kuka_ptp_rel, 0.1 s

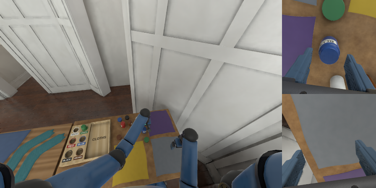R joints 16 -14 128 0 -113 -16, 335 -287 114, 0 0 -100, 0 100 0, 94. L joints -32 23 76 -1 -98 39, 513 -46 74, 0 0 -100, -13 99 0, 60. Torso joints 725. Base. Camera 132 -4 875, 71 -2 -71, -4 -100 0

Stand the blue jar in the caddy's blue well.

R: PTP_REL {A1 0.07, A2 0.01, A3 -0.03, A4 0.02, A5 0.01, A6 -0.06}
L: PTP_REL {A1 0.01, A2 0.11, A3 -1.64, A4 -0.01, A5 1.52, A6 0.00}
